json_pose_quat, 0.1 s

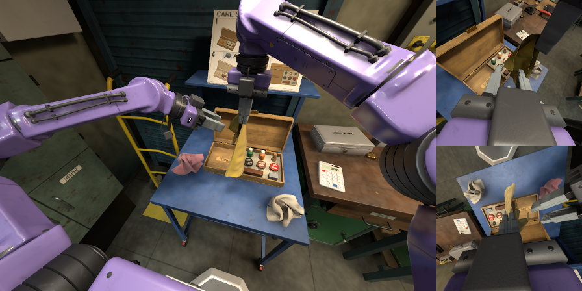R 485 49 1184, -7 0 -100, 5 100 0, 2. L 503 129 1140, 44 -71 -55, -85 -52 0, 35. Base. Camera 129 22 1412, 69 20 -69, 27 -96 0
{"right": {"position": [0.485, 0.049, 1.184], "rotation": [0.034, -0.023, -0.999, 0.001], "gripper": 0.002}, "left": {"position": [0.503, 0.129, 1.140], "rotation": [0.233, 0.767, -0.429, 0.416], "gripper": 0.035}, "base": [0.000, 0.000, 0.000]}

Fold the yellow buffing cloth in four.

{"right": {"position": [0.482, 0.050, 1.184], "rotation": [0.035, -0.092, -0.995, -0.001], "gripper": 0.000}, "left": {"position": [0.504, 0.126, 1.139], "rotation": [0.254, 0.749, -0.435, 0.430]}}
